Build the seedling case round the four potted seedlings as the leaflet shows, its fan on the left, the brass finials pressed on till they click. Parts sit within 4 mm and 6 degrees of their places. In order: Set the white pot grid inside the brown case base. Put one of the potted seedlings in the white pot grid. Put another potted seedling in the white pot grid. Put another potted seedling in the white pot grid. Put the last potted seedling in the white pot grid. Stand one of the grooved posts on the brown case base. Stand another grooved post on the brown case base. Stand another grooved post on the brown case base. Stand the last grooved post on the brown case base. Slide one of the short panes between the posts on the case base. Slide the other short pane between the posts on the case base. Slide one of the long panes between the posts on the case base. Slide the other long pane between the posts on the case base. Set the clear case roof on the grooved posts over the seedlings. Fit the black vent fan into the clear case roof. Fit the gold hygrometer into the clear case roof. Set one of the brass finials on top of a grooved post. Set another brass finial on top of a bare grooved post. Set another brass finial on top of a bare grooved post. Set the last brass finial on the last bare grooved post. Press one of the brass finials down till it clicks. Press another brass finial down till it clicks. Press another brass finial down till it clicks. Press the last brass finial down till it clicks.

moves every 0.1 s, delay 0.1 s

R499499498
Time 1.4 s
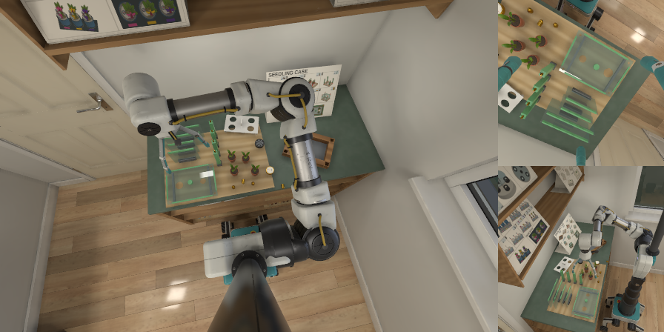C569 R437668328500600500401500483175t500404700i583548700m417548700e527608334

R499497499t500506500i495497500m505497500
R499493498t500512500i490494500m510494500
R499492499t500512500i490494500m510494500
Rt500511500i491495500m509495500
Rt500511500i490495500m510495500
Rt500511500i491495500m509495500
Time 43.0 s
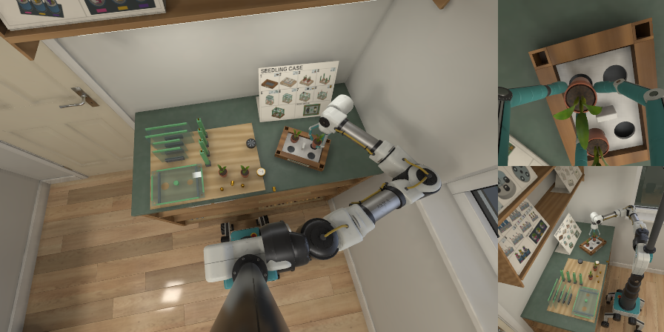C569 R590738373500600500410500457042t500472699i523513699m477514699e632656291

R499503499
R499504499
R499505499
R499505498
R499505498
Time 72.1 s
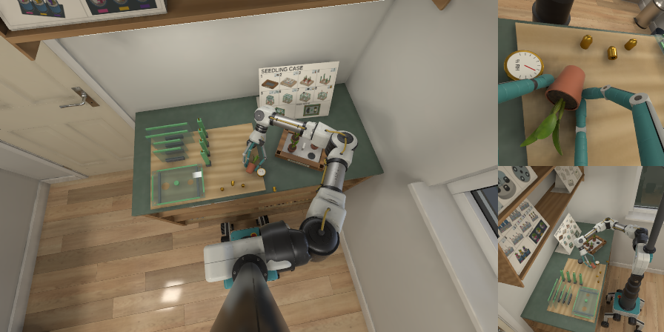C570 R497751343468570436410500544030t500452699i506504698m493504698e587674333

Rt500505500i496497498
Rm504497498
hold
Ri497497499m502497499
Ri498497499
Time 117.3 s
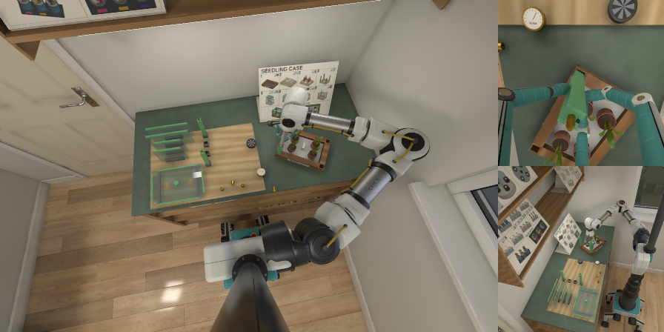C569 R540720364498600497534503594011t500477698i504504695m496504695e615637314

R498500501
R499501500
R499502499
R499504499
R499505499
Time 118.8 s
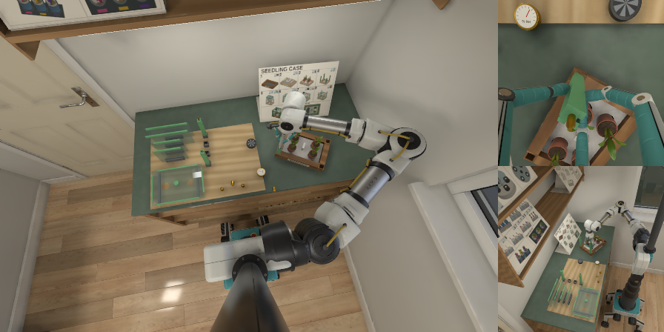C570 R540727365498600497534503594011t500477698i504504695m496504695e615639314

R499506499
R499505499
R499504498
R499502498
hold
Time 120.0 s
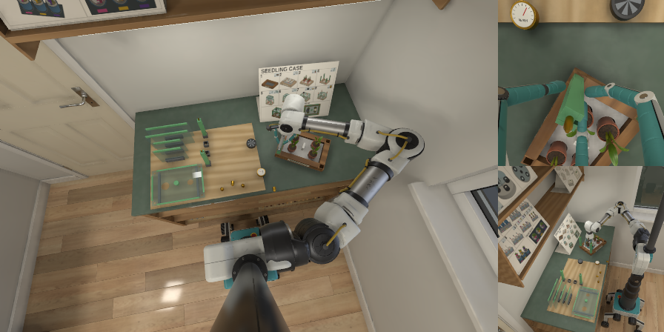C569 R540730365498600497534503594027t500468698i513507699m491507693e614640315

Rt500499501i501501501m496501504
Rm499499503
Rt500502500i497499499m500499503
hold
hold
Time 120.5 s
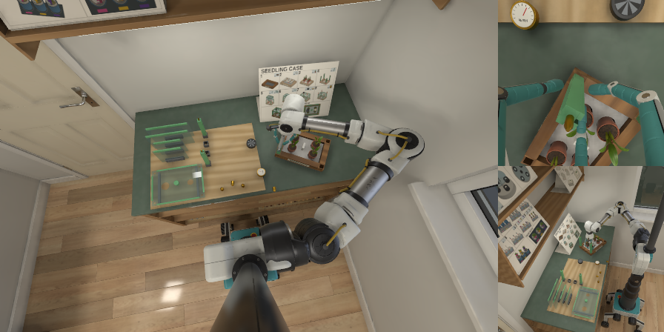C569 R540730365498600497534503594034t500466699i515509700m485509699e614640315

hold
hold
hold
hold
hold
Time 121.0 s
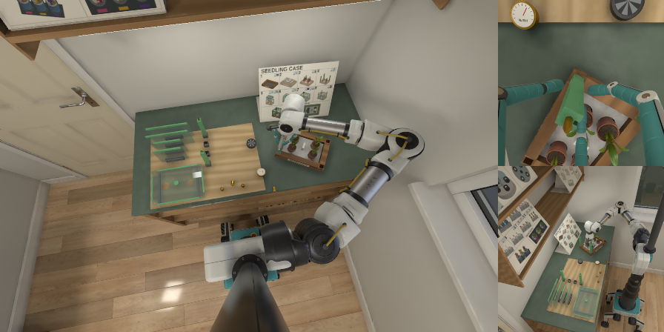C569 R540730365498600497534503594034t500466699i515509699m485509699e614640315

hold
hold
hold
hold
hold
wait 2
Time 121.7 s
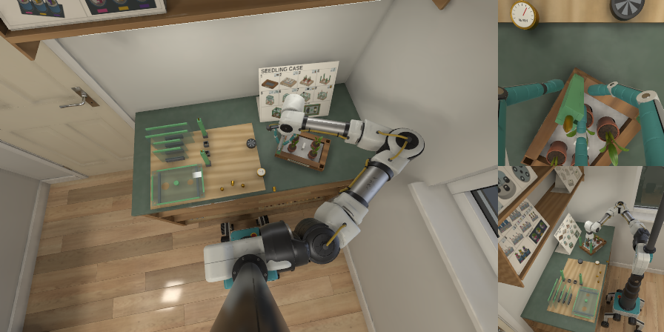C569 R540730365498600497534503594034t500466699i515509699m485509699e614640315

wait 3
R499487499
R499474499
R499456499
R499442498e503480492
R499435498e501475492
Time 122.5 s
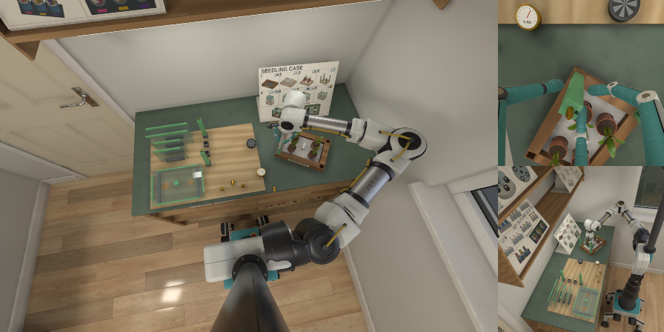C570 R540723365498600498534503594034t500466699i515509699m485509699e615638314

R497434498
R491446497500499500500
R483461497500498500500
R474478495500497500500
R465488494500495500500
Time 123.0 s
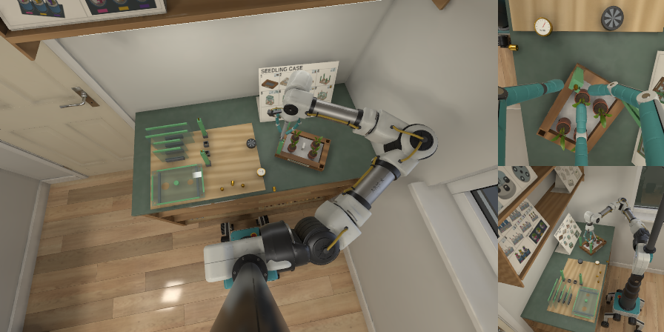C569 R538701365498600498533503594034t500466699i515509699m485509699e613629313

R452494491500493499500
R441496489500491499500e464487526
R432496488501489500500e457485528
R429496488501489500500e452485528
R428497487501488500500e449487527
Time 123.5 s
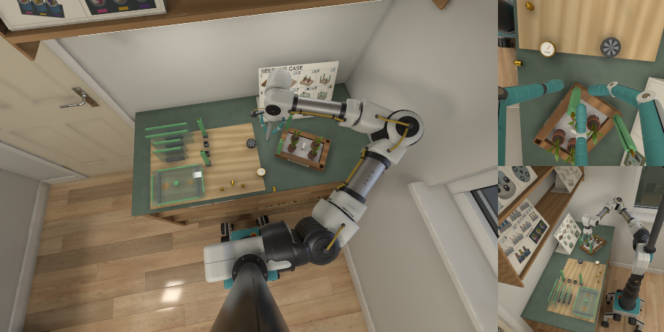C570 R519698362499600498523502597034t500466699i515509699m485509699e601624322

R428497487500488500500
R427497487500488501500
R428497488500488501500
R428497487501488501500e441494518
R428496487501488500500
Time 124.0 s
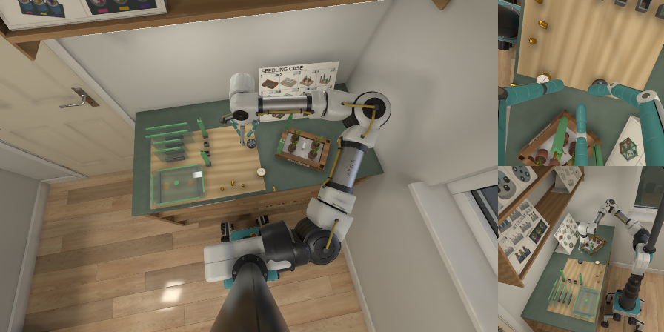C570 R491697357500600498507502600034t500466699i515509699m485509699e578619332

R427496487501489500500
R427497487501489500500
R429497487501489500500
R434498488501489501500e440501503
R444497489501491501500
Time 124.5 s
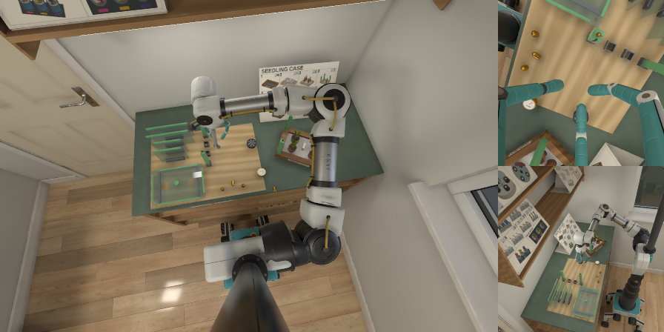C570 R463696352501600499491501600034t500466699i515509699m485509699e552618337

R456500491500494501500
R468509493500496500500
R477520496500497500500
R486528497
R492530498
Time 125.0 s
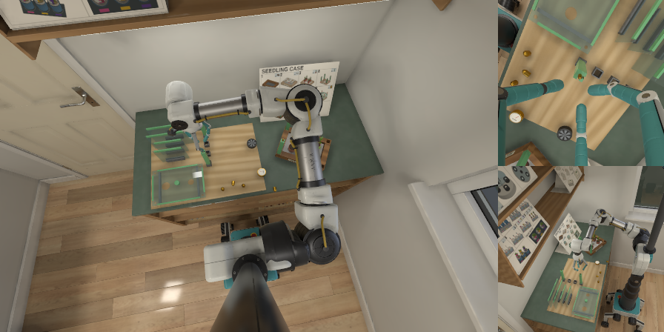C569 R446698350501600499482501598034t500466699i515509699m485509699e536619338

R497522498
hold
hold
hold
R500500499
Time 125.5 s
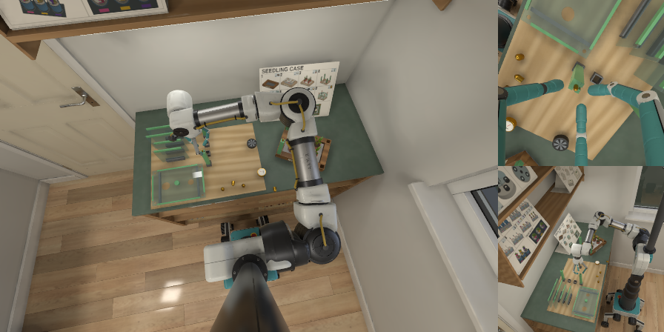C570 R444706349500600499481501598034t500466699i515509699m485509699e534624339

hold
hold
R500510499
R500520499e500510503
R500532500501500500500e500514504
R499538500e499516504
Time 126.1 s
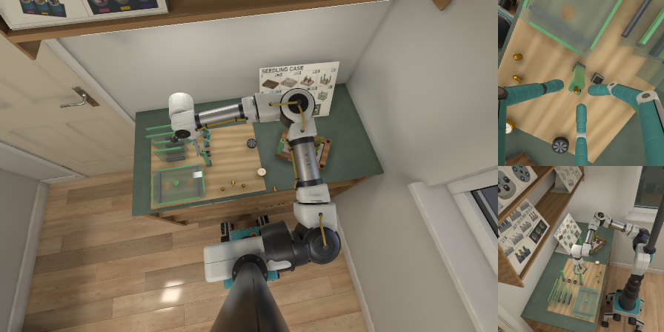C569 R444710349500600499481501598034t500466699i515509699m485509699e534625339

R499542499
R499542498
R499536498
R499527498
R499517499
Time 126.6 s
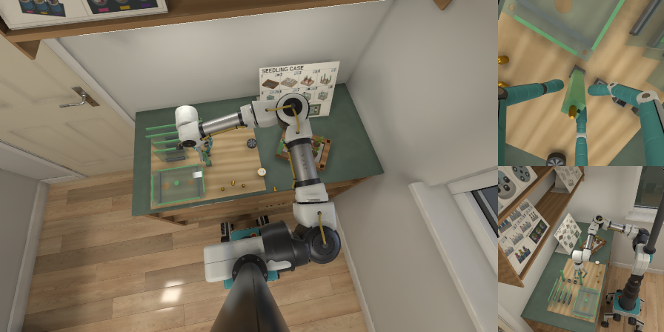C570 R444726349500600500481500598034t500466699i515509699m485509699e533632341

hold
hold
R500500499500501500500
hold
hold
